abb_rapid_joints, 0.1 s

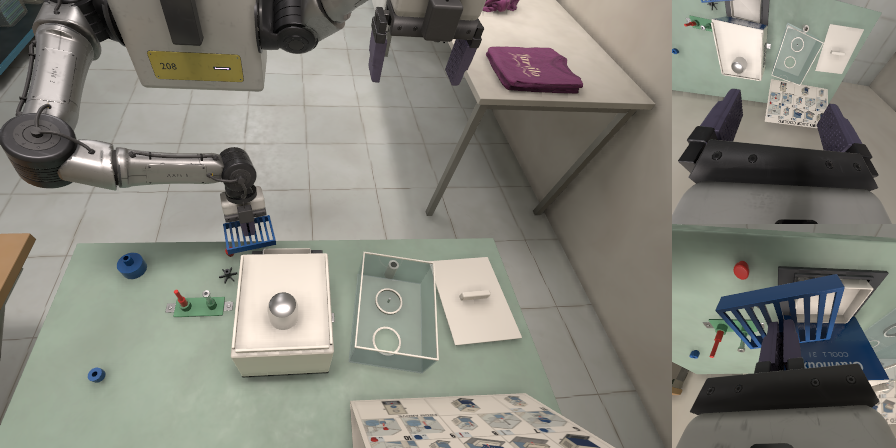R joints 81 -1 -109 102 65 -75 96, 383 114 146, 20 4 -98, -24 97 -1, 5. L joints 153 47 -134 82 127 -104 23, 477 391 637, 0 0 -100, 0 100 0, 94. Torso joints 322. Base. Camera 894 244 877, -58 10 -81, 6 99 8
T_ROB_R: MoveAbsJ [81.1,-0.8,-108.9,102.5,64.5,-75.2,95.9], vmax, fine, tool0;
T_ROB_R: g_MoveTo 4.8;
T_ROB_L: MoveAbsJ [153.4,46.8,-134.0,82.1,127.0,-103.9,23.5], vmax, fine, tool0;
T_ROB_L: g_MoveTo 94.0;
Set_torso [321.8];
Set_base [0.0,0.0,0.0];

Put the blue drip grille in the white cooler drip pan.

T_ROB_R: MoveAbsJ [78.5,-8.5,-107.5,91.4,65.4,-76.4,100.6], vmax, fine, tool0;
T_ROB_R: g_MoveTo 0.3;
T_ROB_L: MoveAbsJ [153.4,46.9,-134.0,82.2,127.0,-103.8,23.5], vmax, fine, tool0;
Set_torso [322.7];
